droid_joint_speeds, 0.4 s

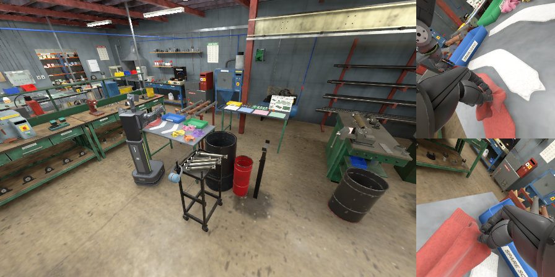R joints 96 14 -115 73 65 -52 73, 653 -34 906, 0 0 -100, 100 4 0, 0, tips 13 29 104, 18 41 105, 4 41 105, -11 38 102, -23 40 92. L joints 88 46 -106 134 46 -53 55, 397 50 906, 1 0 -100, -68 73 0, 0, tips 12 -34 106, 17 -46 106, 1 -44 105, -10 -38 103, -23 -40 91. Torso joints 704. Base. Camera -1776 -1368 1990, 85 15 -51, 16 -99 -2

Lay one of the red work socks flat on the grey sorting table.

[-0.20, -0.24, 0.01, -0.37, -0.03, 0.08, -0.05, 1.00, 0.000, 0.000, 0.000, 0.000, 0.000, 0.000, 0.000, 0.000, 0.000, 0.000, 0.000, 0.000, 0.000, 0.000, 0.000, -0.11, 0.15, -0.16, -0.10, -0.17, 0.23, -0.11, 1.00, 0.000, 0.000, 0.000, 0.000, 0.000, 0.000, 0.000, 0.000, 0.000, 0.000, 0.000, 0.000, 0.000, 0.000, 0.000, 0.000, 0.000, 0.000, 0.000]
